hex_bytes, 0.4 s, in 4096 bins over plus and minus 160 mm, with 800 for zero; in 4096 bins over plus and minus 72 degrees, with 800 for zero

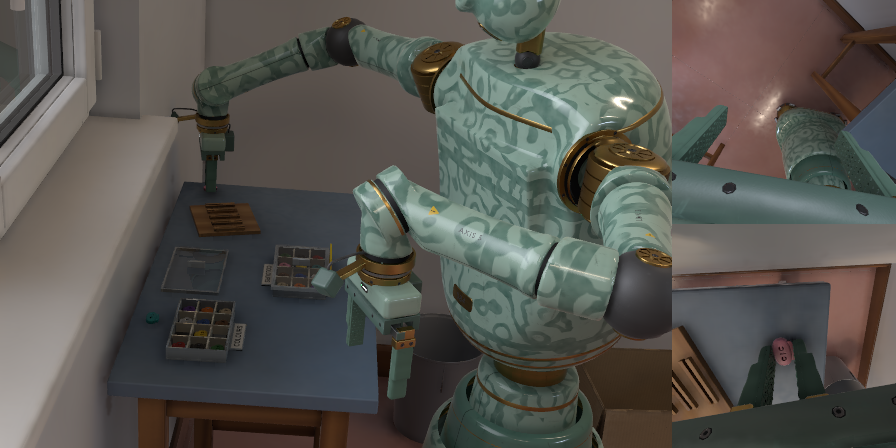R -200 850 1972, -1 100 0, -17 0 99, 20. L 98 678 1061, 1 100 1, -39 0 92, 110. Base. Camera 868, 3 42 91, 100 -7 0

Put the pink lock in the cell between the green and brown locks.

7794D56F17FF8036C5FFF800800800800800800000800800800
